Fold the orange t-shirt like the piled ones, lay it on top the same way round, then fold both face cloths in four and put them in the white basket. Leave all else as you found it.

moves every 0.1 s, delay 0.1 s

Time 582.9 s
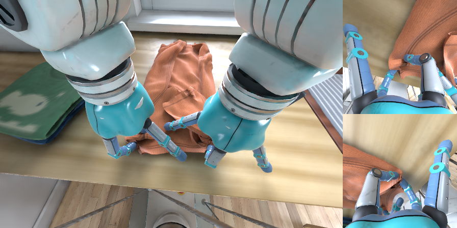C556 R519557271498600495457494410002t500489616i590500614m500505613r411500614e588494294 L484556275501600495543504590021t500519621i594500611m500485619r407500611e417484301 E500556

R501500500t500512494i498500501m500484491r502500501 L500500501t500483489i495500504m500522483r505500504
R500501500t500512494m500484491 L500500500t500487493i496500503m500516490r505500504
R500501500t500513494i501500499m500486493r499500499 L501500500t500485491m500519487r505500503
R501501500t500510497m500491498r498500499 Li498500501m500519487r503500502
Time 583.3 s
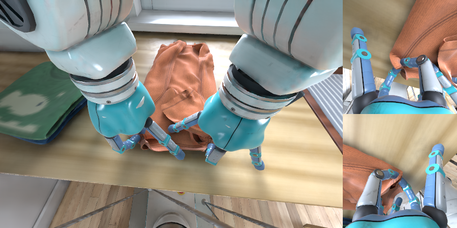C556 R519558272498600495457494410002t500488619i582500619m500504615r417500619e589494294 L484557276501600495543504590001t500510618i587500616m500496615r412500615e417484301 E500556

R501500501t500509497i502500499m500493498 L501500501t500483490i498500501m500519487r502500501
R501501501t500504499i506500496m500499501r491500494 Lt500485493m500516491r504500502
R501501501t500501501i511500492m500505504r489500491 L501501501i496500502
R501501501t500498502m500508505 Lt500487494i496500503m500514493r504500502
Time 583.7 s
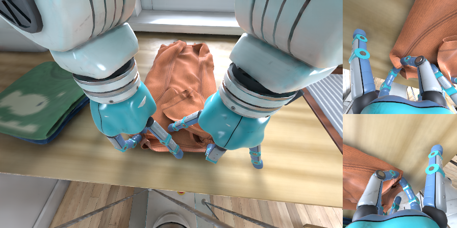C556 R519558272498600495457494410002t500489621i582500619m500505618r415500618e589494294 L484557276501600495543504590000t500510620i585500617m500496616r416500618e417484301 E500556

R501501501t500504499i511500491m500496499r493500494 L501501501t500486492i495500503m500517490r505500502
R501501501t500511494i506500495m500483489r497500497 L501501502i497500501
R501500501t500519487i502500498m500470476r499500500 L501501502t500479484i501500499m500526478r504500502
R501500501t500523482i499500501m500466468r502500502 L500500502t500476481i500500499m500530473
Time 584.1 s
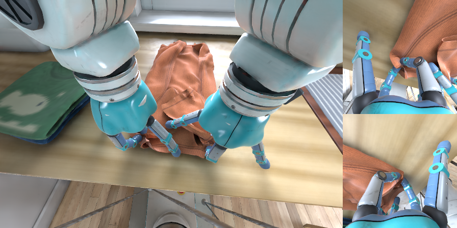C556 R519558273498600495457494410003t500493620i590500614m500509621r409500613e590494294 L484557276501600495543504590001t500509621i579500621m500495618r422500621e418484301 E500556

R501500501t500524481i498500502m500465467r503500502 Lt500475480i497500501m500531471
R501500501i498500501m500465466r504500503 L501501502t500475479
Ri498500501r505500503 Li496500502m500531470
R500501501i497500502r504500503 Lr501500500
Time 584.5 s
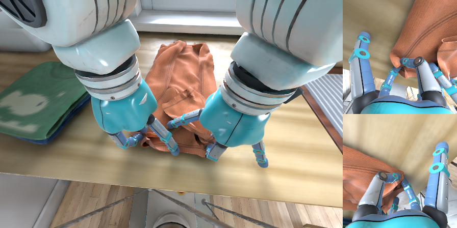C556 R520558273498600495457494410001t500494620i587500616m500509621r412500615e590493294 L485557277501600495543504590000t500509621i578500621m500496618r424500622e418484301 E500556

Ri495500503 L500500500
R500500500t500523481r503500502
Rr501500500
Ri498500501
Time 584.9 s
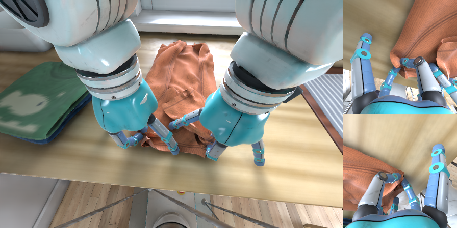C556 R520558273498600495457494410001t500494620i582500619m500509621r415500618e590493294 L485557277501600495543504590000t500509621i575500622m500496618r425500622e418484301 E500556

Ri498500501r501500500
Ri498500501r504500502
Ri498500501r506500503
Ri498500501r506500503
Rr505500503
Rr505500503
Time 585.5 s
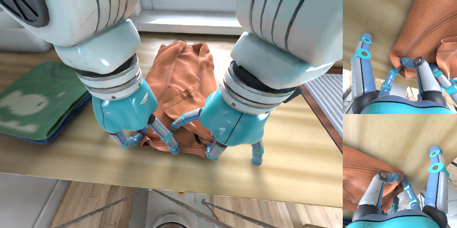C556 R520558273497600495457494410001t500494620i578500621m500509621r420500620e590493294 L485557277501600495543504590000t500509621i575500622m500496618r425500622e418484301 E500556

Ri499500500
Rr503500501
R500499500i499500500r502500501 L500499501
R501497500i498500501r503500501 L500497501
R501494501r504500502 L500495501500500499500
R500491501 L500492502
R500488502500500501500 L500489503500500499500
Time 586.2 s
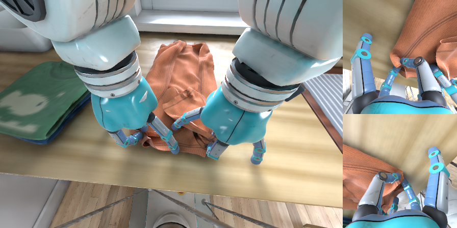C556 R520557274498600495457494410001t500494620i576500622m500509621r422500621e590493294 L485556277502600495543504590000t500509621i575500622m500496618r425500622e417483301 E500556

R500487503 L501488503
R501487504501500501500r501500500 L501487503500500499500
R500487504 L500487504
R500487505 L500488505
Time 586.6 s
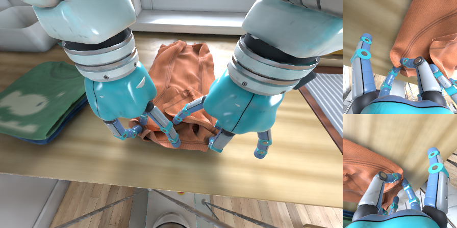C556 R520552275496600495457494410001t500494620i575500622m500509621r424500622e591489295 L485551279503600495543504590000t500509621i575500622m500496618r425500622e416480301 E500556

R501487507 L501488506500500499500
R501488507500500501500 L501489506
R501490506 L500490506
R501493505 L500492505
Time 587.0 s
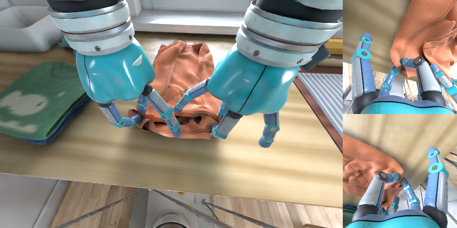C556 R520547278495600496457494410001t500494620i575500622m500509621r425500622e593486296 L485546281504600494543503590000t500509621i575500622m500496618r425500622e415477302 E500556

R500494505 L501494504
R500496503t500523480 L500496502
hold
hold
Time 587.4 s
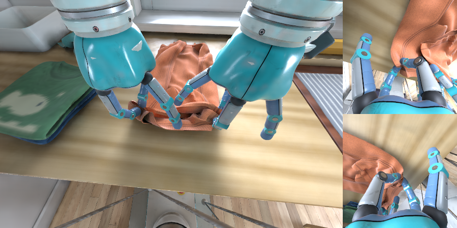C556 R520545280495600495457494410001t500494620i575500622m500509621r425500622e593484296 L485544283504600494543503590000t500509621i575500622m500496618r425500622e414475302 E500556

hold
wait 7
R500496501 L501496502500500499500
R501493504 L501493504
R501490507500500501500 L500490507
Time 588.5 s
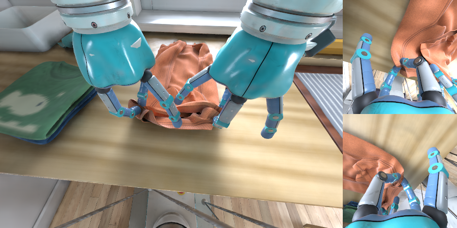C556 R520544281495600495457494410001t500494620i575500622m500508621r425500622e594483296 L485543284505600494543503590000t500509621i575500622m500496618r425500622e414475302 E500556

R501488508 L501488509
R501486511501500501500 L501486511
R501485513 L501485513
R501485514 L501485514501500499500
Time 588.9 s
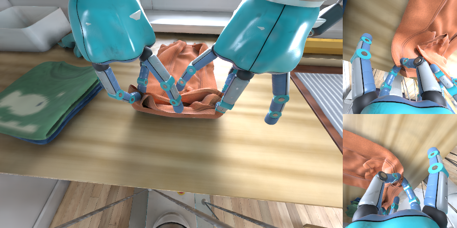C556 R521539285494600496457494410001t500494620i575500622m500508621r425500622e595480297 L486538288505600494543503590000t500509621i575500622m500496618r425500622e413472302 E500556

R502486514 L502486515
R502487515501500501500 L502487515
R501487515 L502487515500500499500
R501489515 L501489516
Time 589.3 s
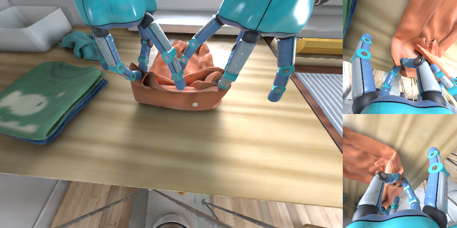C556 R522533292493600497457494410001t500494620i575500622m500508621r425500622e597475297 L487533295506600495543502590000t500509621i575500622m500496618r425500622e412468302 E500556

R501490516501500500500 L501490516501499499500
R502491517 L502491517
R502491517501500501500 L502491517501500500500
R501491518501500501500 L501491517
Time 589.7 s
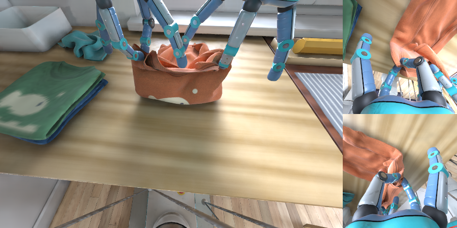C556 R522529299492600497457494410001t500494620i575500622m500508621r425500622e598472297 L487529303508600496542501591000t500509621i575500622m500496618r425500622e411466302 E500556

R501491518502500500500 L501492518501500499500
R502492519 L502492519501500499500
R502493519501500500500 L502493519
R502494519501500501500 L502493519502500500500
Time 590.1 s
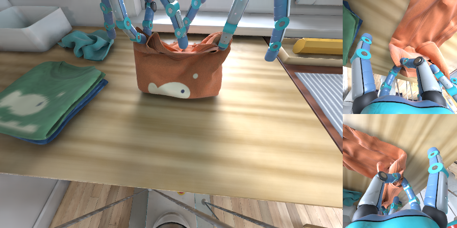C556 R523526307492600499457496410001t500494620i575500622m500508621r425500622e599470297 L488526311508600497543500590000t500509621i575500622m500496618r425500622e412464303 E500556

R501494519 L501494519
R501495519502500500500 L501496518501500499500e504496501
R502497518 L502497518501500499500
R502499518501500500500 L502499519
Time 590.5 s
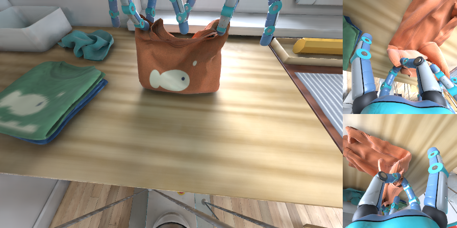C556 R524524316491600501457497410001t500494620i575500622m500508621r425500622e599468297 L489524319509600498543498590000t500509621i575500622m500496618r425500622e414462303 E500556

R502500519 L502500519501500500500
R501501519501500500500 L502501518501500500500
R501502518502500500500 L502502519502500500500
R502503518 L502503519
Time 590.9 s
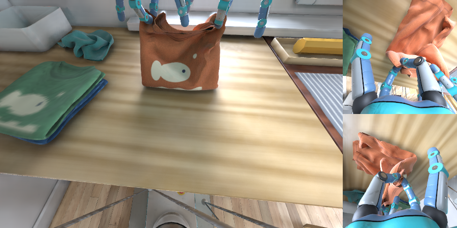C556 R525525325491600501457498410001t500494620i575500622m500508621r425500622e597469298 L490525328509600499543497590000t500509621i575500622m500496618r425500622e417463304 E500556

R502505519 L502504518
R502505519501500500500 L501505518501500500500
R502505518502500500500 L502506518502500500500
R502506518 L502505518
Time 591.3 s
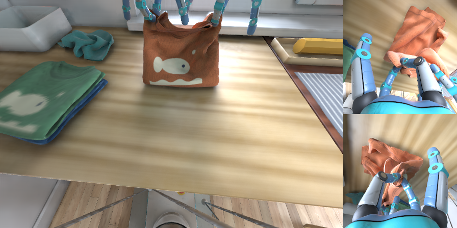C556 R526528333491600503457499410001t500494620i575500622m500508621r425500622e595470298 L491527336509600501543496590000t500509621i575500622m500496618r425500622e421465304 E500556

R502506517502500500500 L502505517
R501506517 L501506517502500500500
R501507516 L501508516
R501508516502500500500 L501509517502500499500
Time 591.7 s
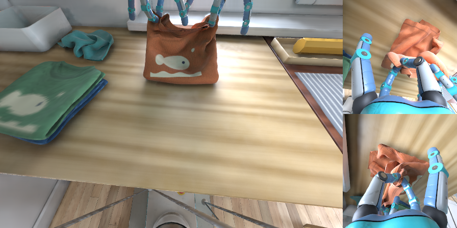C556 R526531341491600504457500410001t500494620i575500622m500508621r425500622e592472299 L491530344509600502543494590000t500509621i575500622m500496618r425500622e425467304 E500556

R502509516 L502509516
R501510516502500500500 L502510515502500500500
R501511515 L502511515
R501512514502500500500 L501512514502500500500
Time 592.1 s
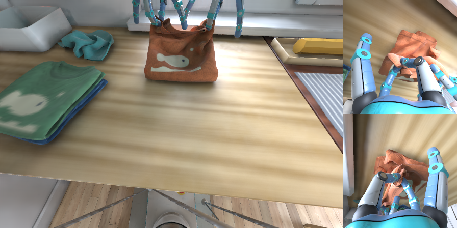C556 R527536348491599507457502410001t500494620i575500622m500508621r425500622e589474300 L492535351510599504543492590000t500509621i575500622m500496618r425500622e430470304 E500556

R501513513 L501512513
R501513512 L501513512
R501513511501500500500 L501513511502500500500
R501513509502500500500e492503501 L501512509
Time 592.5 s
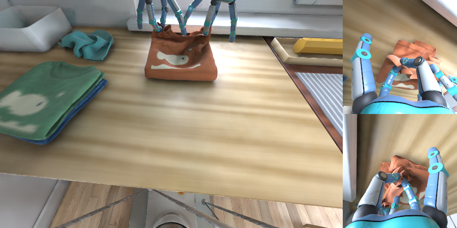C556 R528542354491599508457503410001t500494620i575500622m500508621r425500622e585478300 L493542358510599505543491590000t500509621i575500622m500496618r425500622e437474303 E500556

R501511507e492504501 L500511507
R500507506e493504500 L501509505501500500500
R500506503501500500500 L501506503
R500502501 L500502501
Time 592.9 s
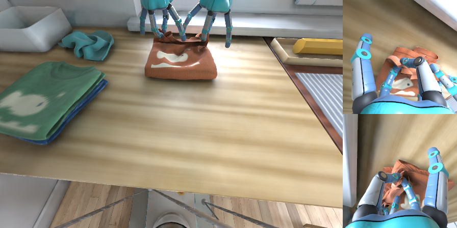C556 R528547357491599509457505410001t500494620i575500622m500508621r425500622e581480300 L493547361510599507543489590000t500509621i575500622m500496618r425500622e443478302 E500556

hold
hold
R500500500 L499499501501500500500
R500501501 L499500502
R500501501501500499500 L500501502502500500500
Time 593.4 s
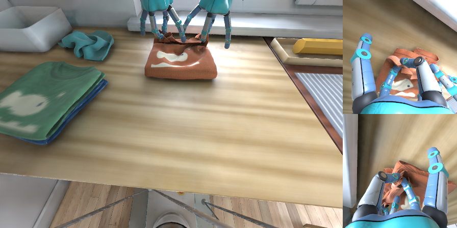C556 R528548358491599510457505410001t500494620i575500622m500508621r425500622e581480300 L493548361510599507543489590000t500509621i575500622m500496618r425500622e444478302 E500556

R500502502502500499500 L501502502
R500502502 L500502503502500500500
R501502502502500500500 L500502503502500500500
R501501502 L499502502502500500500
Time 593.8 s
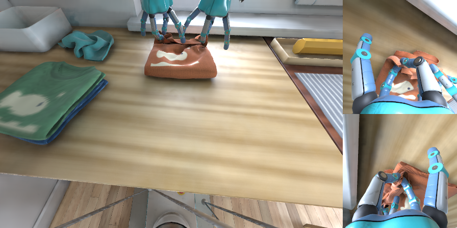C556 R528550359492599511457507410001t500494620i575500622m500508621r425500622e580481300 L493549363510599510543487590000t500509621i575500622m500496618r425500622e445479301 E500556

R501501501 L500501501
R500500500 L500500500501500500500
hold
Lm500530471
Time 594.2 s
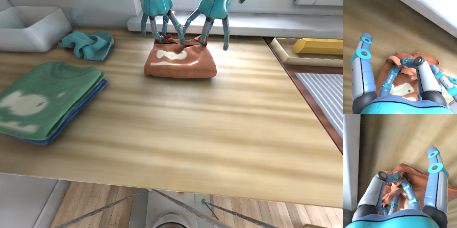C556 R528551360492599513457508410001t500494620i575500622m500508621r425500622e580481300 L493550364510599512543485589000t500510621i575500622m500496618r425500622e445480301 E500556

L500498499
hold
R500499500t500523481m500466468 L500498500
R500499502501500500500t500517487i505500497m500473478r494500497 L500498502501500500500t500480486i506500497m500523481r494500498
R500498504502500499500t500502497i512500494m500491494r486500492 L501498504502501500500t500495496i512500494m500504497r488500494
R500498505503500499500t500491503i515500491m500506502r483500490 L501498505503501500500t500505501i519500488m500490504r485500491
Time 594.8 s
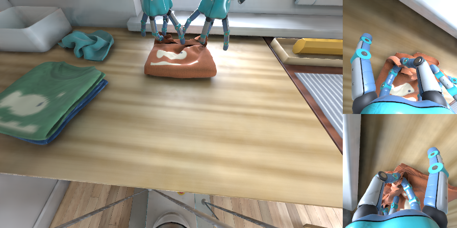C556 R528551360492599513457508410001t500494620i576500622m500508621r424500621e579482300 L493550364510599512543485589000t500510621i576500622m500496618r423500621e445480301 E500556

R500499505503499500500t500490503i513500492m500509503r486500490 L500499505503500500500t500508502i515500489m500486505r486500490
R501499506503499500500t500488503m500513503r490500493 L500499506503500500500t500510502i510500492m500483505r490500492
R501499506503500500500t500493501i505500496m500509502 L501498506503500500500m500489503r493500495
R500498505503501500500t500495500m500506500 L501498505503500500500i502500498m500494501
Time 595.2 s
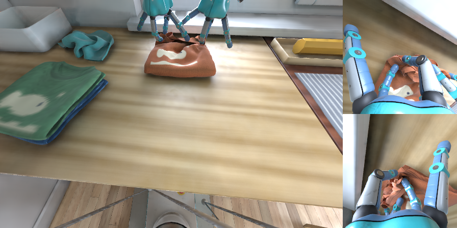C556 R529551363493598517458512410019t500483623i590500614m500515623r407500611e578482300 L493550367510598516543481588019t500517623i594500610m500485623r407500611e447480301 E500556

R500498505503500500500i503500497m500504500 L500498505503500500500t500503500m500496500
R500498505503500500500t500497500i503500497m500505500 L500498505503500499500t500503500m500497500
R500499505502500500500t500497500i503500497 L501498505t500504500m500497500
R500499505502500499500i504500496 L500499505502500500500
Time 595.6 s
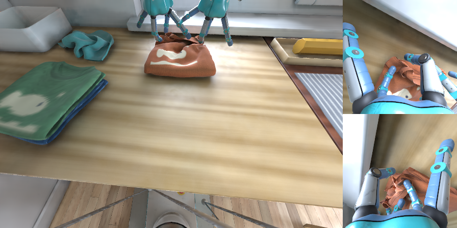C556 R529550366493598521457516411030t500478623i592500612m500522623r404500608e578482300 L494550369511597520543477587031t500522623i596500609m500478623r404500608e448480300 E500556

R501498505503500500500m500502500 L501499505503500500500m500498500
R501498506503500500500t500499500 L501498506503500500500
R501499505503500500500 L500498505503500500500
R500499503
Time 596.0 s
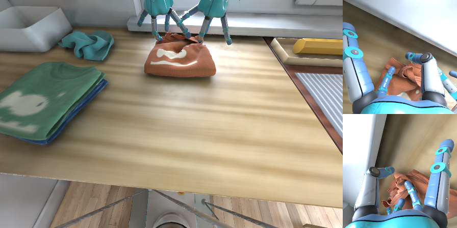C556 R529550368494597524457519412035t500476623i592500612m500525623r404500608e577482300 L494550372511597523543474587036t500525623i596500608m500476623r404500608e452481299 E500556

L499499500
hold
hold
hold
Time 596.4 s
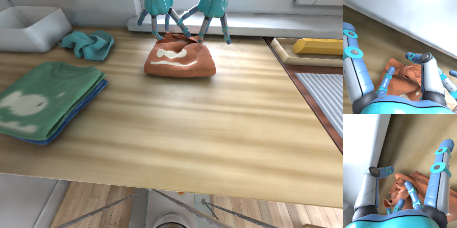C556 R529551369494596526458521412036t500475623i592500612m500525623r404500608e577482300 L494550373511596525543473586037t500525623i596500608m500475624r404500608e452481299 E500556

hold
R500492500 L501493500
R501485500501500500500 L501486500
R501479500 L500480500501499499500
R502476499501501500500 L498477499501500499500
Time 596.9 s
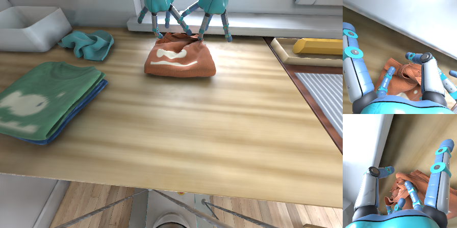C556 R529548370494596526457521412036t500475623i592500612m500525623r404500608e578480301 L494548373511596525543473586037t500525623i596500608m500475624r404500608e451480300 E500556

R503474498500505501500 L496475497500505501500
R506475495498510502500 L495475496499510503500
R510476491497513503500 L491476493499513503500
R513478487497514504500 L487478489499514503500
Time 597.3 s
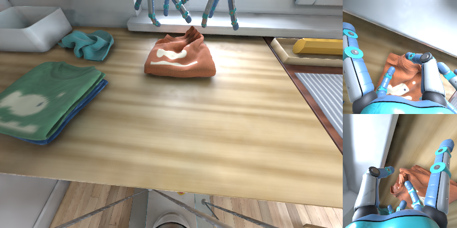C556 R531538369494596526450520415036t500475623i592500612m500525623r404500608e582475301 L493538373511596525549473583037t500525623i596500608m500475624r404500608e443473303 E500556

R515480483496514504500e523488497 L483481486498514503500
R516484481495514503500 L482484484498514503500
R515487482496514503500 L482487484498514503500
R514490482496514503500 L483489484498514503500
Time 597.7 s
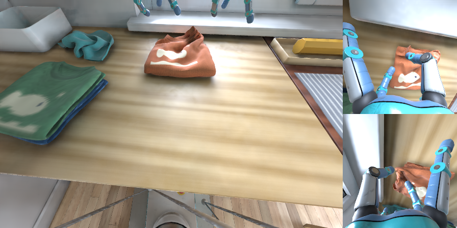C556 R537530362494597523433513427036t500475623i592500612m500525623r404500608e591471300 L486530367512597521567477571037t500525623i596500608m500475624r404500608e430467304 E500556

R514491481496514503500 L485490483498514503500
R514491480495514502500 L485491483498514503500
R513492478495514502500 L484492481498514503500
R513493477495514502500 L484493480498514503500
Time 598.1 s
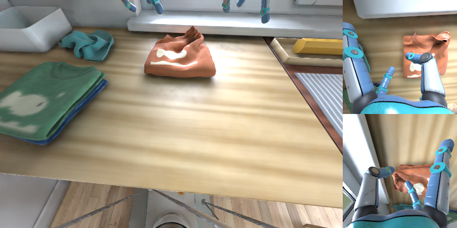C556 R543526354494598518418506443036t500475623i592500612m500525623r404500608e600469296 L479526360511598516581482555037t500525623i596500608m500475624r404500608e420464304 E500556

R514494476495515502500 L484494479497514503500
R514495475496514502500 L484495478497514503500
R512496477496512501500 L485496479498512502500
R510496480496511501500 L487497481498510502500
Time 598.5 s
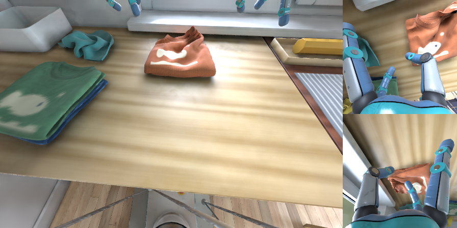C556 R549524344494599513408500461036t500475623i592500612m500525623r404500608e609468292 L472524352509599511592487537037t500525623i596500608m500475624r404500608e410461302 E500556

R508497484497508501500 L490498485498508501500
R506499487498506501500 L493499489499506501500
R503499493 L496498494
hold
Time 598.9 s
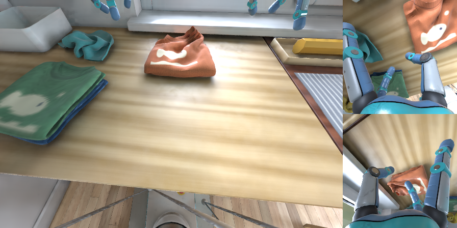C556 R552524337494599509404497474036t500475623i592500612m500525623r404500608e614467289 L467524345508599508596490525037t500525623i596500608m500475624r404500608e404460300 E500556

hold
hold
L501499499 B504500500
R500498499 B516500500
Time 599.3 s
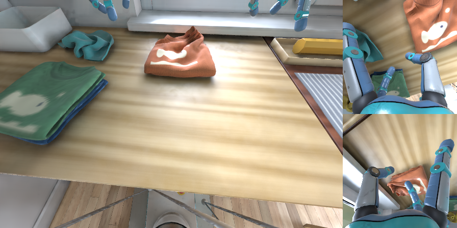C556 R552524337494599509403497474036t500475623i592500612m500525623r404500608e614468289 L467523345508599508596490525037t500525623i596500608m500475624r404500608e404460300 E500556

B527500500
B528500500
B519500500
hold
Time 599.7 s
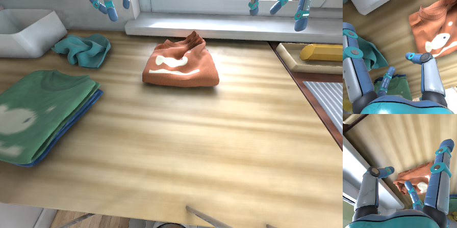C556 R552524336494599509403496474036t500475623i592500612m500525623r404500608e614467287 L467524345508599507596491525037t500525623i596500608m500475624r404500608e404460298 E500556

hold
hold
hold
hold
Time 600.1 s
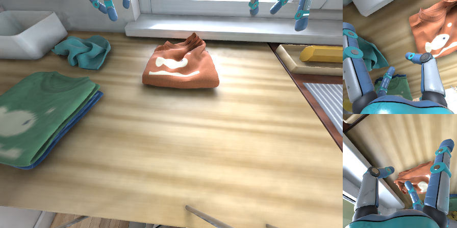C556 R552524337494599509403497474036t500475623i592500612m500525623r404500608e614467289 L467524345508599508596490525037t500525623i596500608m500475624r404500608e404460300 E500556

L500497498500501500500
hold
L500499500
hold
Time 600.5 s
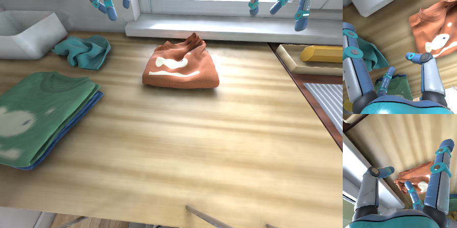C556 R552524336494599509403497474036t500475623i592500612m500525623r404500608e614467289 L467524345508599507597490524037t500525623i596500608m500475624r404500608e404460300 E500556

hold
R497498501500498500500 L502498500500498500500
R494499504500495499500t500501500m500498500 L505499503500495500500m500502499
R491499507501492499500i503500497m500499500 L508499505500492500500t500499500m500501500
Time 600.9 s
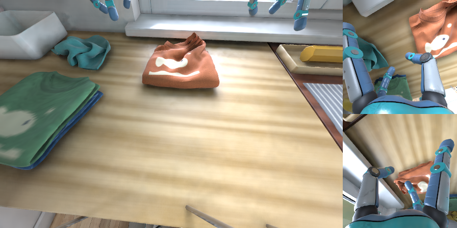C556 R552524337494599509404497472036t500475623i592500612m500525623r404500608e614468289 L468524345508599507596490526037t500525623i596500608m500475623r404500608e404460300 E500556

R489499509501490499500i504500496 L510499506500490500500t500499500m500501500
R487499511501488499500m500499500 L512500507499488499500t500496499i499500501m500506498r501500501
R485500513501486498500t500501500 L514501508499486499500t500498500i501500500m500501500r500500499
R484500514501486498500t500504499i503500497m500494498r502500501 L514502509500485499500t500497499i499500501m500506498r501500501
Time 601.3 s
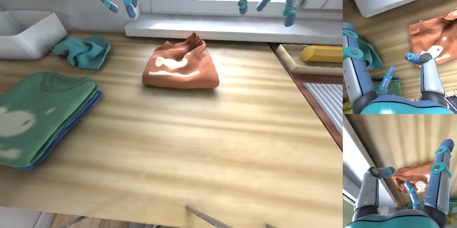C556 R547524342494599509410499457034t500476623i592500612m500524623r404500608e608468292 L472524348508599507590490542031t500523623i596500609m500479622r404500609e409461302 E500556

R484500513501486499500t500501500i504500496m500499500r501500500 L514503509500486500500t500500501i499500500m500499501r499500499
R484501512501486499500r499500500 L514504509500486500500t500498499m500504499r500500501
R485501513501485498500m500501500 L514504509500485499500t500500501i502500498m500499501r499500500
R485501513502485498500i503500497m500500501 L513505510500485499500i502500498
